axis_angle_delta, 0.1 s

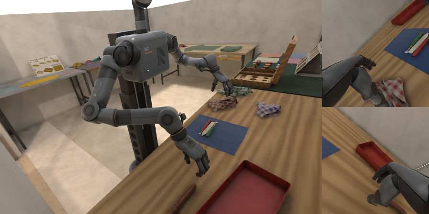R 536 -312 867, -2 1 -100, 100 -5 -3, 44, tips 16 17 124, 26 77 125, 6 77 125, -15 77 121. L 418 271 924, 0 -1 -100, -97 24 0, 96, tips 17 13 122, 29 -106 123, 6 -107 125, -18 -107 121. Base. Camera 749 -716 1379, -58 66 -47, 78 61 -11

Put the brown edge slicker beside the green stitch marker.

right position: 0.5 -3.6 -0.4; rotation: -0.20 -0.75 -0.63 1.2; gripper: 4.4; thumb: 0.0 0.0 0.0; index: 0.0 0.0 0.0; middle: 0.0 0.0 0.0; ring: 0.0 0.0 0.0
left position: 0.0 0.0 0.0
